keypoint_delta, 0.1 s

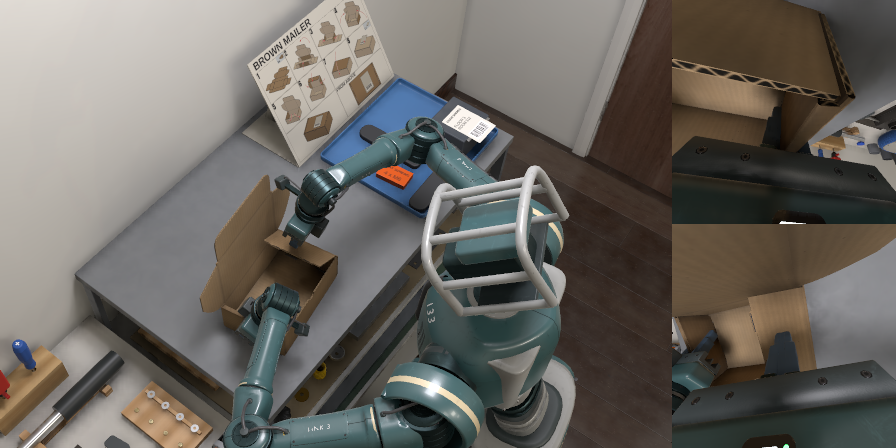R -63 1540 1094, -26 96 6, 46 7 88, 0. L -170 1638 930, -41 89 21, -48 -2 -88, 9. Base. Camera 1666, 1 80 60, 100 -2 0

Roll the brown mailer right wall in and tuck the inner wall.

R500503502498499496502500504 L500505501502501500498502492 B500500500
